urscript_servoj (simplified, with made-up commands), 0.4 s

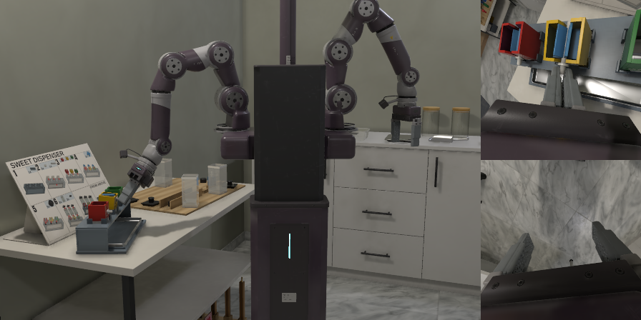R joints 91 -4 23 133 0 28 -25, 53 -416 299, 0 0 -100, 92 40 0, 94. L joints 106 15 75 86 -152 39 -51, -107 544 131, -44 50 -75, 87 2 -50, 7. Torso joints 785. Base. Camera -1833 105 592, 98 3 -19, 3 -100 -1
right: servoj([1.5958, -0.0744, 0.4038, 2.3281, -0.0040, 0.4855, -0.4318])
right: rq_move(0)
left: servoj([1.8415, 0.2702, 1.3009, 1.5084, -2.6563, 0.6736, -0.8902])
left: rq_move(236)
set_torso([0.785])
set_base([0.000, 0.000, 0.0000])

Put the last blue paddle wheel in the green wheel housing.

left: servoj([1.6719, 0.0430, 1.2521, 1.7537, -2.4971, 0.5774, -0.8271])
left: rq_move(174)
set_base([0.000, 0.000, 0.0001])
